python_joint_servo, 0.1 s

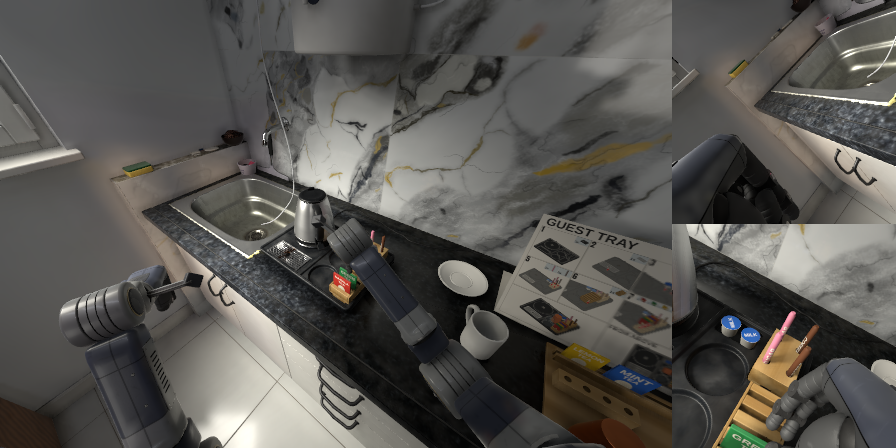R joints -5 48 -35 81 -4 -102 74, 581 -30 970, 9 19 -98, 80 -60 -4, 7, tips 15 35 124, 24 57 125, 6 57 125, -10 42 56, -22 42 51. L joints 17 19 13 124 -4 -91 -2, 443 396 1006, 21 13 -97, -83 -50 -25, 0, tips 21 -44 80, 17 -48 125, 6 -44 74, -10 -40 66, -22 -39 60. Torso joints 599. Base. Camera 121 4 1474, 80 2 -61, 3 -100 0
right.servo_j([-0.093, 0.846, -0.608, 1.420, -0.076, -1.778, 1.299])
right.gripper.move(0.007)
right.move_thumb(0.015, 0.035, 0.124)
right.move_index(0.024, 0.057, 0.125)
right.move_middle(0.006, 0.057, 0.125)
right.move_ring(-0.010, 0.042, 0.056)
right.move_little(-0.022, 0.042, 0.051)
left.servo_j([0.291, 0.334, 0.222, 2.167, -0.078, -1.592, -0.028])
left.gripper.move(0.000)
left.move_thumb(0.021, -0.044, 0.080)
left.move_index(0.017, -0.048, 0.125)
left.move_middle(0.006, -0.044, 0.074)
left.move_ring(-0.010, -0.040, 0.066)
left.move_little(-0.022, -0.039, 0.060)
torso.move(0.599)
base.move(0.000, 0.000, 0.000)

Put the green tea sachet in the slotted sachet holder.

right.servo_j([0.007, 0.811, -0.624, 1.538, -0.055, -1.833, 1.232])
right.gripper.move(0.025)
right.move_thumb(0.015, 0.026, 0.124)
right.move_index(0.024, 0.067, 0.125)
right.move_middle(0.006, 0.068, 0.125)
right.move_ring(-0.010, 0.040, 0.059)
right.move_little(-0.021, 0.039, 0.054)
left.servo_j([0.290, 0.334, 0.221, 2.168, -0.080, -1.593, -0.027])
left.move_ring(-0.010, -0.040, 0.067)
